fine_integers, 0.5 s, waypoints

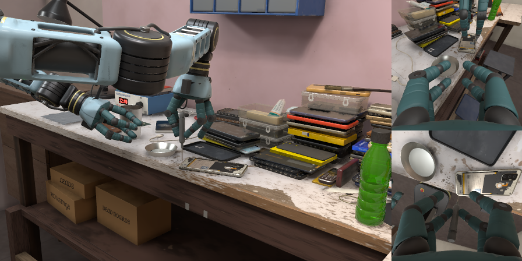R 562 -210 798, -14 6 -99, 37 -92 -11, 44, tips 19 -30 131, 19 30 131, -19 10 129, -19 -14 131. L 514 -62 777, 52 -74 -42, -82 -57 0, 20, tips 19 18 131, 19 -18 131, -19 -18 131, -19 18 131. Camera -100 -897 1070, 68 68 -27, 71 -71 1
56171,-21003,79761,-29945,-5842,1981,4374,1872,-3003,13129,1857,2991,13129,-1857,979,12885,-1857,-1402,13107,51387,-6201,77704,20417,-10617,12971,2030,1857,1815,13112,1857,-1835,13101,-1857,-1835,13102,-1857,1780,13098

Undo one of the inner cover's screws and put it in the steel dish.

55360,-23196,79704,-26923,13127,841,4386,1872,-3008,13126,1857,3005,13125,-1857,-511,12181,-1857,390,12317,51370,-6205,77718,20413,-10614,12973,2017,1857,1795,13029,1857,-1837,13045,-1857,-1838,13045,-1857,1844,13043
